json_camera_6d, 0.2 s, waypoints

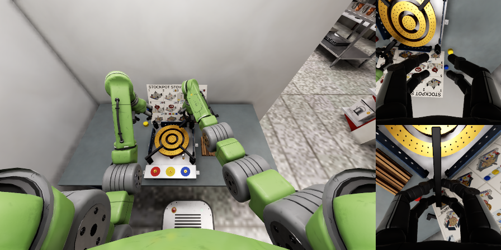R 14 -46 867, 0 57 82, -71 -58 40, 5, tips 18 -11 146, 18 10 146, -18 10 146, -18 -11 146. L -230 -49 665, -2 33 95, -100 6 -4, 34, tips 18 25 147, 18 -25 147, -18 -25 146, -18 25 147. Base. Head 0 55. Camera 844, 0 -57 -82
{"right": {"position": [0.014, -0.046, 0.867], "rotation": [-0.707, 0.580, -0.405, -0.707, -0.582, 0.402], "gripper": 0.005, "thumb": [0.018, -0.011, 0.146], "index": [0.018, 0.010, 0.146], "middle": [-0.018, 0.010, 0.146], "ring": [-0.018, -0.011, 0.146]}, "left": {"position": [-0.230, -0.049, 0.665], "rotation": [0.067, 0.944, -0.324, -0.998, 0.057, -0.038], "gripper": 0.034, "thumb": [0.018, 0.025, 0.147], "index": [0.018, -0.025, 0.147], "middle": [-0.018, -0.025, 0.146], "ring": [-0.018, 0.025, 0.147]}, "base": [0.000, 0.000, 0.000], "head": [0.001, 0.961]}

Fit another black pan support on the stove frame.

{"right": {"position": [0.015, -0.038, 0.875], "rotation": [-0.713, 0.583, -0.389, -0.701, -0.588, 0.404], "gripper": 0.000, "thumb": [0.018, 0.019, 0.127], "index": [0.018, -0.034, 0.114], "middle": [-0.018, -0.031, 0.115], "ring": [-0.018, 0.031, 0.115]}, "left": {"position": [-0.230, -0.048, 0.665], "rotation": [0.067, 0.944, -0.324, -0.998, 0.058, -0.038], "gripper": 0.034, "thumb": [0.018, 0.025, 0.147], "index": [0.018, -0.025, 0.147], "middle": [-0.018, -0.026, 0.146], "ring": [-0.018, 0.025, 0.147]}, "base": [0.000, 0.000, 0.000], "head": [0.001, 0.961]}
